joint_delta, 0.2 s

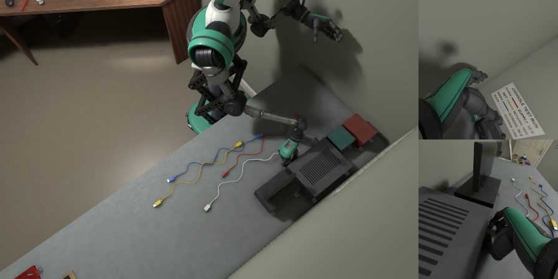R joints 24 11 -2 72 -35 -99 128, 490 -434 24, 31 -28 -91, -61 -79 4, 5, tips 15 34 106, 18 62 110, 6 45 62, -10 43 56, -22 42 51. L joints 23 6 -23 136 5 -72 102, 473 10 437, 50 -86 -12, -85 -51 11, 96, tips 15 12 123, 21 -106 124, 4 -106 125, -13 -107 122, -28 -104 102. Torso joints 369. Base. Camera 324 -968 1465, -17 35 -92, 95 32 -6

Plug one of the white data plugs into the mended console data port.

R515501499481500511500495t505522485i506474481m500500500r500500500l500499500 L502499500494500502500500 B500500500
